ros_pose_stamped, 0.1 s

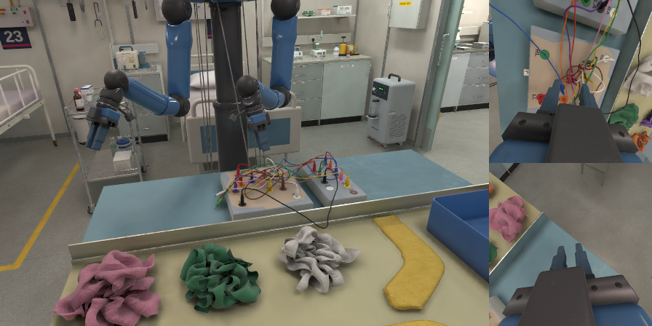R 432 -530 254, 45 -40 -80, -66 -75 0, 21. L 410 36 176, 24 20 -95, 97 1 25, 40. Base. Camera 1483 -239 630, -89 17 -42, 20 98 -3
right_pose: {position: {x: 0.4323, y: -0.5304, z: 0.2541}, orientation: {x: 0.887, y: -0.337, z: 0.295, w: 0.114}}
right_gripper: {position: 0.0209}
left_pose: {position: {x: 0.4099, y: 0.0356, z: 0.1758}, orientation: {x: 0.686, y: 0.711, z: 0.156, w: 0.020}}
left_gripper: {position: 0.0398}
base: {forward: 0.0000, left: 0.0000, turn_left: 0.000}

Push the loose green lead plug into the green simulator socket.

right_pose: {position: {x: 0.4323, y: -0.5304, z: 0.2540}, orientation: {x: 0.887, y: -0.337, z: 0.295, w: 0.113}}
left_pose: {position: {x: 0.4062, y: -0.0089, z: 0.1693}, orientation: {x: 0.649, y: 0.752, z: 0.103, w: 0.055}}
base: {forward: 0.0001, left: 0.0002, turn_left: 0.000}
